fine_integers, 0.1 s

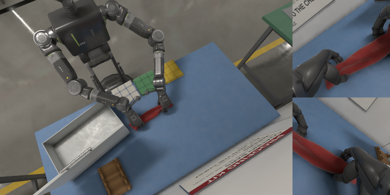R 624 52 868, -1 13 -99, 100 8 0, 48, tips 16 10 124, 24 81 126, 6 65 126, -10 43 56, -22 42 51. L 614 235 869, 0 -14 -99, -100 0 0, 38, tips 15 -15 125, 23 -68 125, 6 -67 126, -10 -43 56, -22 -42 51. Base. Camera 935 14 2019, -36 13 -92, 48 87 -6
62441,5237,86777,-20665,-22303,-1381,4792,1558,1017,12430,2353,8118,12551,568,6500,12621,-992,4314,5564,-2194,4199,5063,61449,23537,86913,21488,-21495,1450,3786,1537,-1488,12458,2338,-6831,12510,582,-6718,12599,-980,-4271,5560,-2203,-4199,5089,0,0,0

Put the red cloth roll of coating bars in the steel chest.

62474,5315,87333,-20622,-22347,-1424,2173,1564,2748,12242,2317,7334,12510,565,5536,12279,-1001,4362,5537,-2160,4200,5061,61388,23487,87358,21478,-21484,1447,1234,1589,-3183,12197,2274,-6164,12356,556,-5787,12293,-1068,-4227,5582,-2160,-4176,5126,-6,0,0
